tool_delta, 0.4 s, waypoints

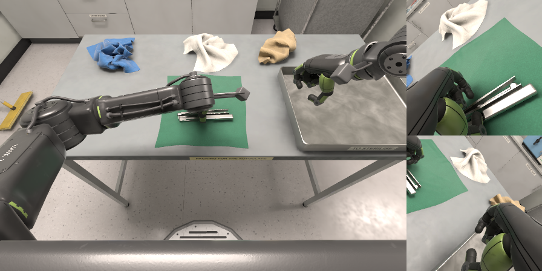R 264 382 365, 0 100 1, -42 -1 91, 16, tips 17 25 106, 17 69 108, 6 43 74, -10 41 66, -21 40 59. L -4 493 390, 1 100 0, 7 0 -100, 13, tips 17 -27 107, 17 -66 108, 7 -43 74, -10 -40 65, -22 -39 59. Base. Head 0 58. Camera 1325, 0 85 53, 100 0 0

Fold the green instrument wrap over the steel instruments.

R526502506500500479501t500499500i500501499m500500500l500500500 L490506464500500513501t500500500i500500500r500500501l500500500 B500500500
